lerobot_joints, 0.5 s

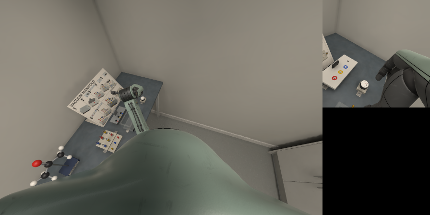R joints -31 13 118 -19 -93 39, 576 248 1087, 9 18 -98, 98 -20 5, 44, tips 20 13 149, 20 99 150, 8 53 90, -14 49 80. Torso joints 784. Base. Camera 98 6 1749, 52 5 -85, 9 -100 0
{"j1.pos": -31.2, "j2.pos": 12.6, "j3.pos": 117.7, "j4.pos": -18.7, "j5.pos": -92.6, "j6.pos": 38.7, "grip.pos": 38, "thumb_x.pos": 19.8, "thumb_y.pos": 13.0, "thumb_z.pos": 148.8, "index_x.pos": 19.7, "index_y.pos": 98.6, "index_z.pos": 150.2, "middle_x.pos": 8.2, "middle_y.pos": 52.8, "middle_z.pos": 89.9, "ring_x.pos": -13.7, "ring_y.pos": 48.8, "ring_z.pos": 79.7, "t1.pos": 784.4, "forward.pos": 0.0, "left.pos": 0.0, "turn_left.pos": 0.0}

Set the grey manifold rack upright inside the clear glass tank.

{"j1.pos": -46.7, "j2.pos": 13.1, "j3.pos": 107.3, "j4.pos": -26.8, "j5.pos": -87.9, "j6.pos": 57.0, "grip.pos": 38, "thumb_x.pos": 19.8, "thumb_y.pos": 12.7, "thumb_z.pos": 148.8, "index_x.pos": 19.9, "index_y.pos": 98.7, "index_z.pos": 150.1, "middle_x.pos": 8.2, "middle_y.pos": 52.9, "middle_z.pos": 90.0, "ring_x.pos": -13.7, "ring_y.pos": 49.0, "ring_z.pos": 79.8, "t1.pos": 784.4, "forward.pos": -0.1, "left.pos": 0.0, "turn_left.pos": 0.0}
